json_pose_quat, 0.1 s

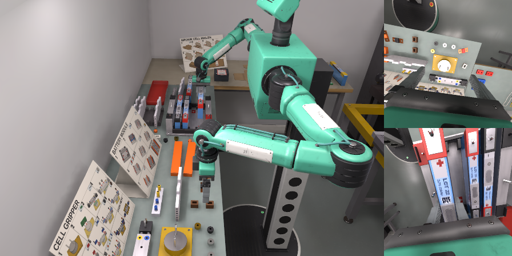R 368 -470 197, -1 -2 -100, 100 -1 -1, 32. L 354 503 353, 0 0 -100, 0 100 0, 110. Base. Camera 388 1228 1056, 2 -84 -55, -100 -3 1
{"right": {"position": [0.368, -0.470, 0.197], "rotation": [0.004, 0.712, 0.702, -0.008], "gripper": 0.032}, "left": {"position": [0.354, 0.503, 0.353], "rotation": [0.001, 0.000, 1.000, -0.001], "gripper": 0.110}, "base": [0.000, 0.000, 0.000]}

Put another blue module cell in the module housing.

{"right": {"position": [0.367, -0.471, 0.171], "rotation": [0.001, 0.712, 0.703, -0.007], "gripper": 0.022}}
